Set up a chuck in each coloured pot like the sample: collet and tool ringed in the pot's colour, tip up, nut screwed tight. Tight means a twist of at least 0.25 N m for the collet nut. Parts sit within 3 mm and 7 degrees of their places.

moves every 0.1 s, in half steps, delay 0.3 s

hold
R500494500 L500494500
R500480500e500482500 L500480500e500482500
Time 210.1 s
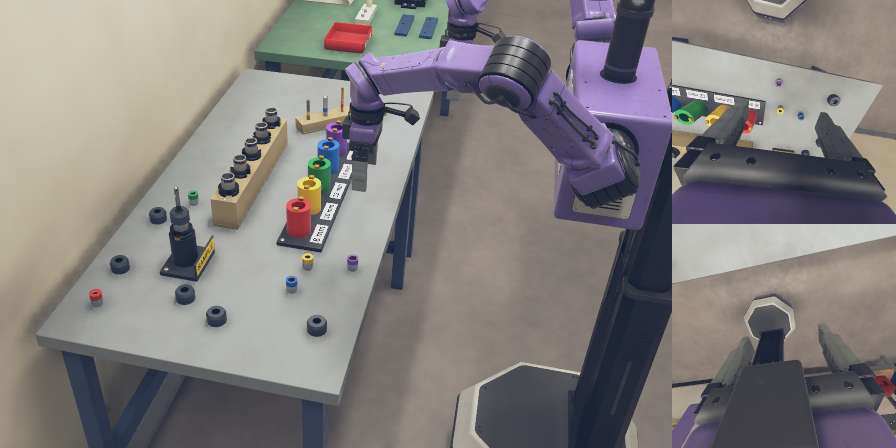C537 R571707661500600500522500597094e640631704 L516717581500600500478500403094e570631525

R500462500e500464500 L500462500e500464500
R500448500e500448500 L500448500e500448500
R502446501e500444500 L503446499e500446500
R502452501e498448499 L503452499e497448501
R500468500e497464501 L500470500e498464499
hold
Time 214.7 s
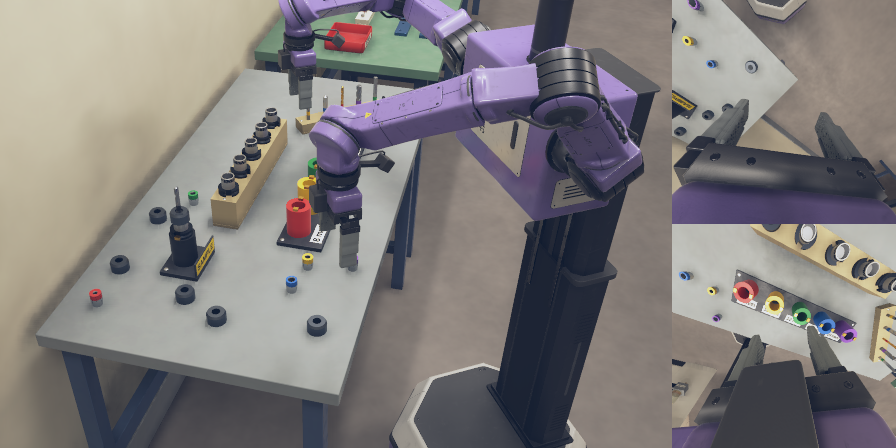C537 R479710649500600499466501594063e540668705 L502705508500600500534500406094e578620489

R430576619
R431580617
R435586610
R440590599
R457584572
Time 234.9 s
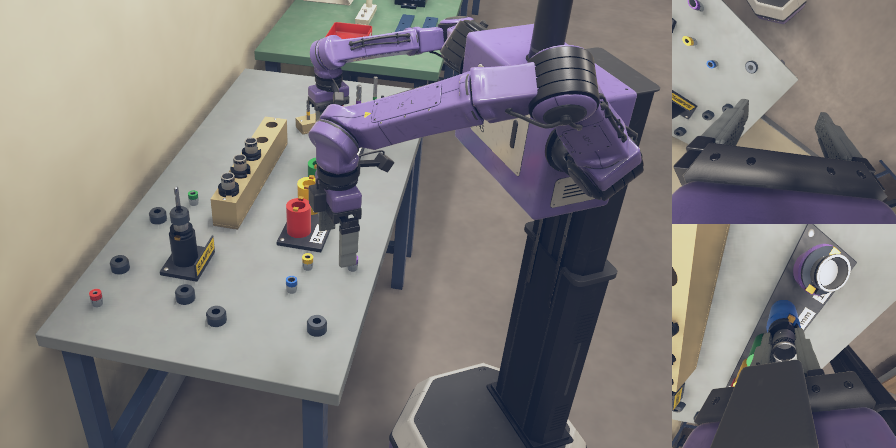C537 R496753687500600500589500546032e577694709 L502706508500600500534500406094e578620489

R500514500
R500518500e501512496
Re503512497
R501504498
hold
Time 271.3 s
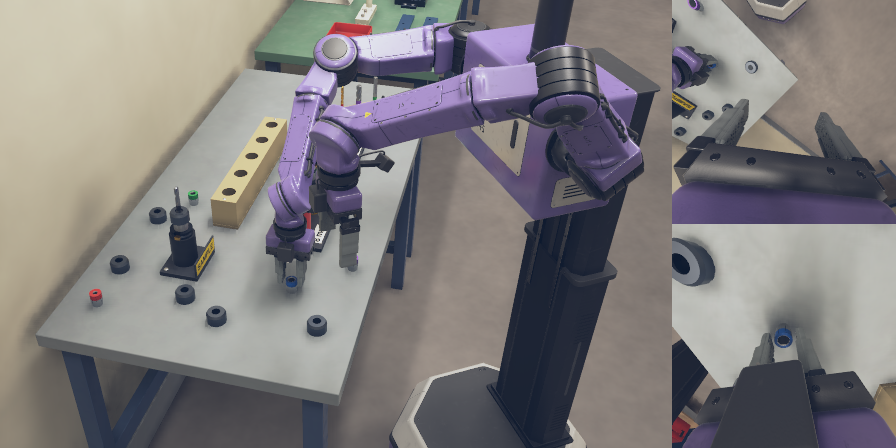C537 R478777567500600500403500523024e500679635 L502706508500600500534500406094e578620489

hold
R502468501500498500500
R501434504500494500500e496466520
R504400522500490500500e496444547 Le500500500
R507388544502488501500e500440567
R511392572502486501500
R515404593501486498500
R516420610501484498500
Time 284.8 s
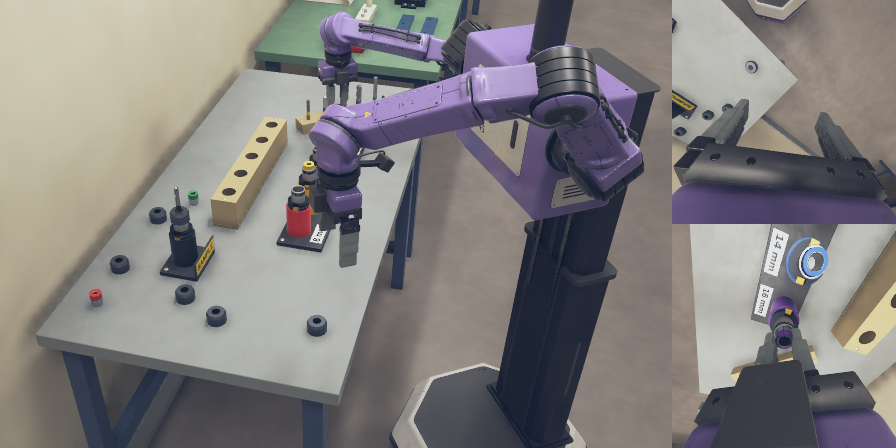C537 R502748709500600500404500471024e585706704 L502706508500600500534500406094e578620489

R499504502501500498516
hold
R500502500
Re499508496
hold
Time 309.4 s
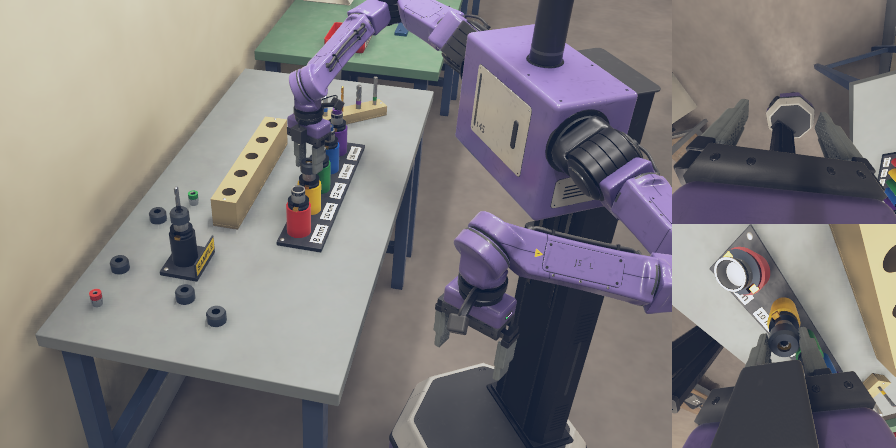C537 R485750640500600500428500569042e535669703 L554718456500600500424500564094e636678455

R497500501500646500500
R497500501500646500500
R499500502500648500500
R499500502500648500500
R499500502500646500500e500502500
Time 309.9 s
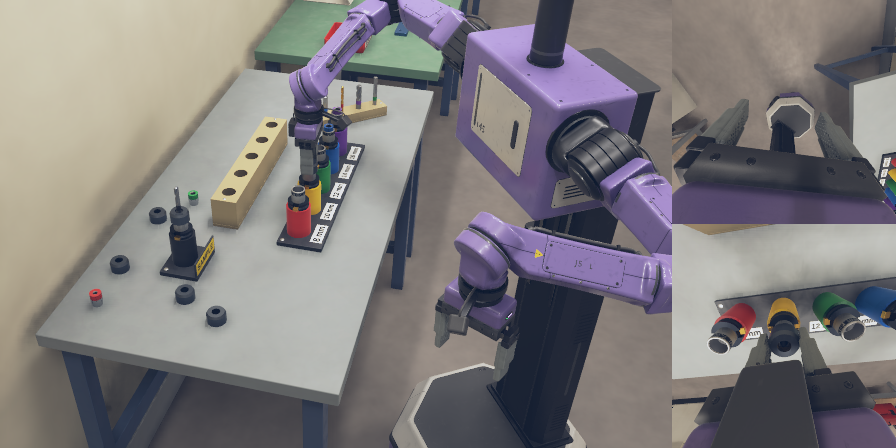C537 R485750640500600500527500596042e535669702 L554718456500600500424500564094e636678455

R499500502500616500500
R499500502500570500500
hold
hold
hold
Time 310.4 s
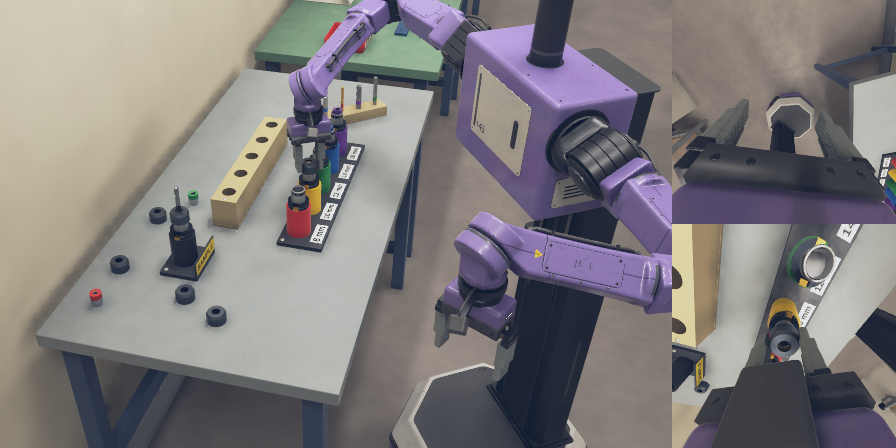C537 R485750640500600500597500524042e535668702 L554718456500600500424500564094e636679455

R499500502500500500514
R499500502500500500512
hold
hold
hold
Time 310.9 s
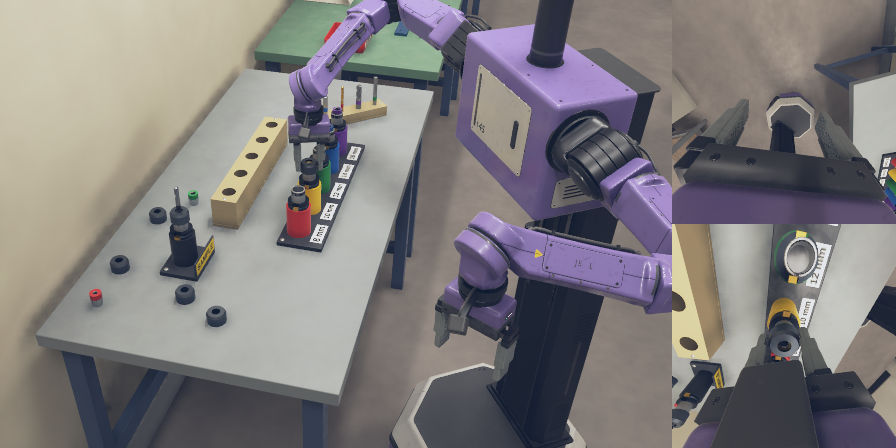C537 R485750640500600500599500511055e535668702 L554718456500600500424500564094e636679455

R500480500
R500450500500498500500
R500418506500474500500
R497398516500438500500
R496394528500406500500
R493400536500392500500
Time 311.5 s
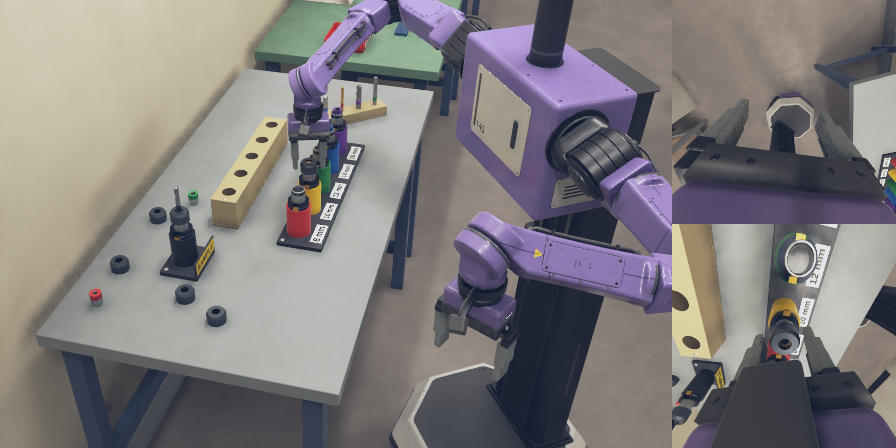C537 R485747640500600500599500512054e536669703 L554718456500600500424500564094e636679455

R493410544502392501500
R491418550503398499500
R491434550503414499500
R492458546503436499500
R494480534503460499500
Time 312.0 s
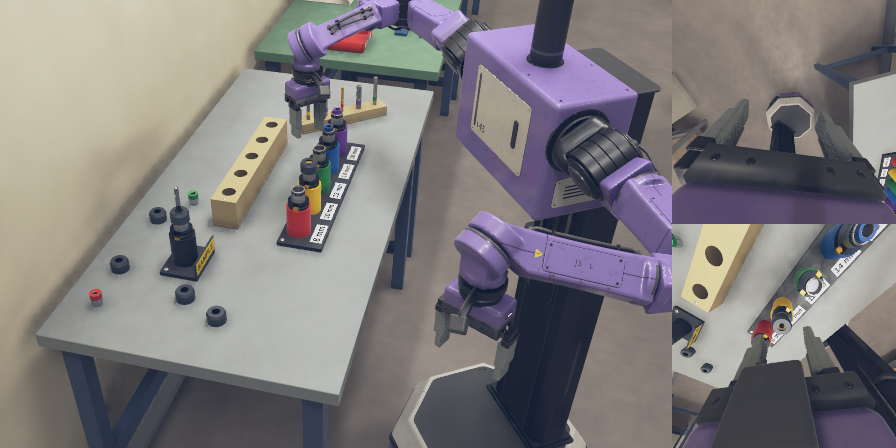C537 R484726646499600499576501565054e543675707 L554718456500600500424500564094e636679455

hold
hold
hold
R500500500500500500500
hold
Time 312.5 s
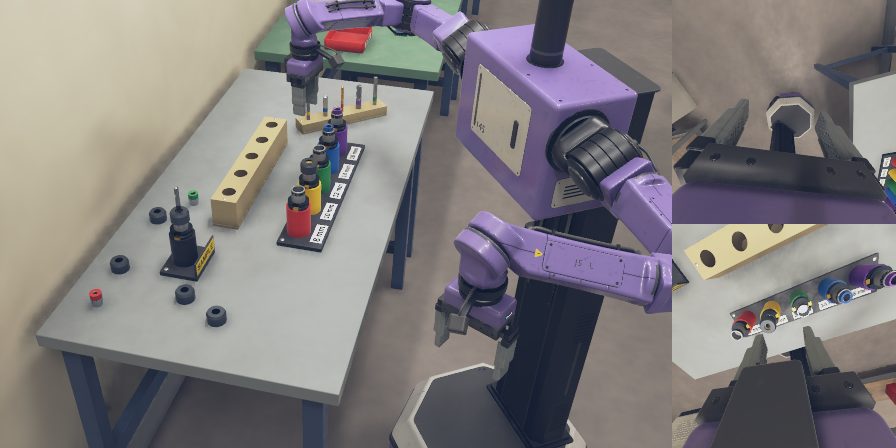C537 R483717654500600500540500592054e546678708 L554718456500600500424500564094e636679455

hold
B500500496
B500500485
B501500469
R501500503 L497500501 B502500452
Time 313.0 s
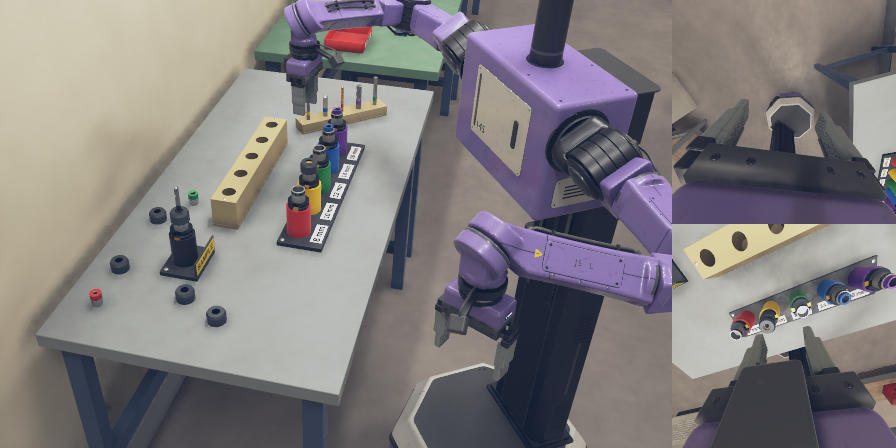C537 R483717654500600500539500592054e546678708 L554718456500600500424500564094e636679455

R501502504 B502500440
R501502504 L496500505500502500500 B502500430
L499498504 B502500424
B502500421
R502500501500502500500 B502500422
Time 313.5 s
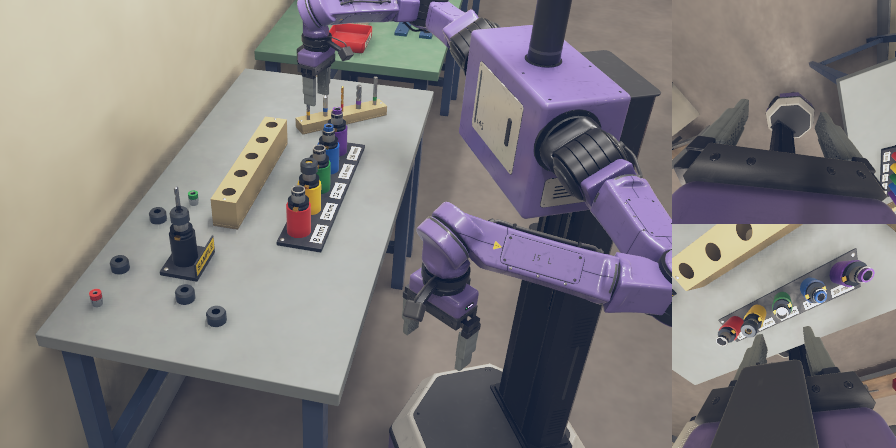C537 R491717668500600500549500587054e559678714 L538718463500600500431500573094e620678453

L500500500 B502500427
B502500436
B502500448
R499498497 L501500498 B501500462
L501500496 B500500477
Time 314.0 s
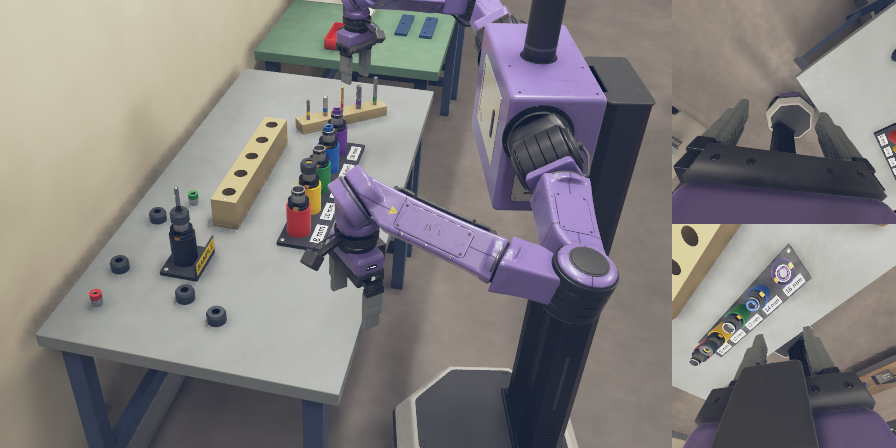C537 R515718697500600500571500570054e593679723 L507718487500600500454500589094e583678455

R499498497500498500500 L502500494 B501500489
R499498497 L504500495500498500500 B505500489
B510500478
R496502501 L497502503 B515499463
R497504503 B520499450
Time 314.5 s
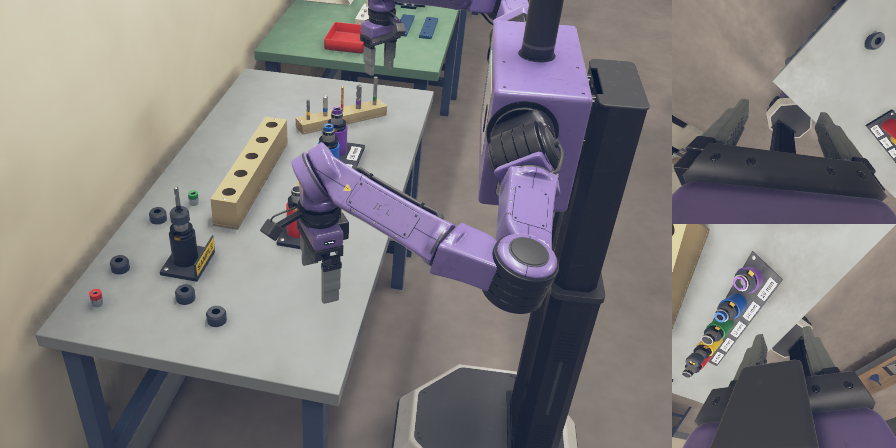C537 R528718707500600500579500561054e609679724 L495718500500600500465500594094e567678459

R501504504 B525499439
B528498431
R501500503 L497500501500502500500 B531498423
B533497419
R501500503500502500500 B534497418
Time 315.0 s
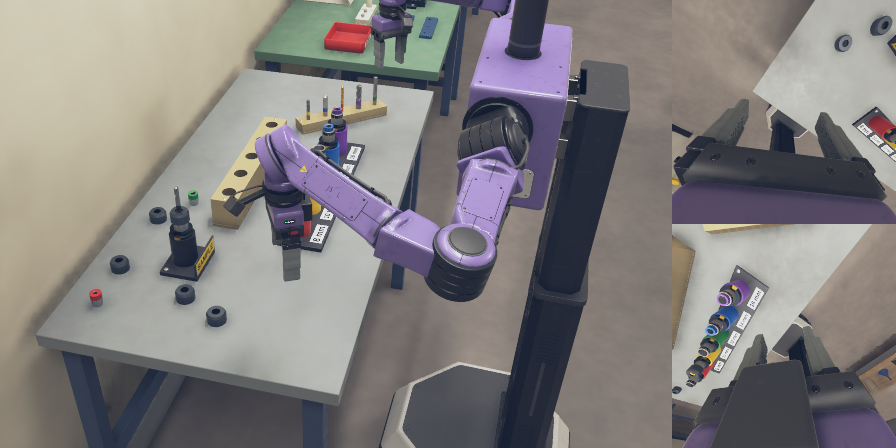C537 R537717718500600500586500551054e619679724 L477718517500600500476500597094e543678467

B534497417
L501498503 B533497421
B531498426
B527498434
B523498444
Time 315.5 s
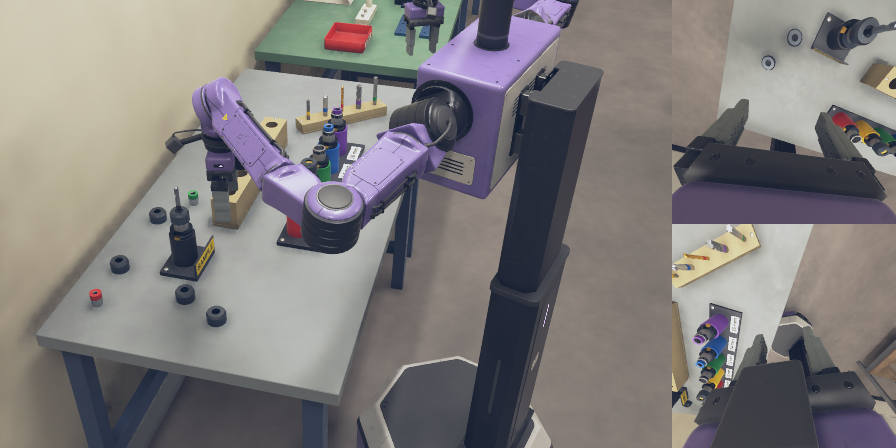C537 R560718737500600500597500525054e641679720 L446718561500600500505500600094e496678495

R501498498 B519499453
L503500497 B514499467
R499498497 L502500494 B508499480
R499498497500498500500
R497498495
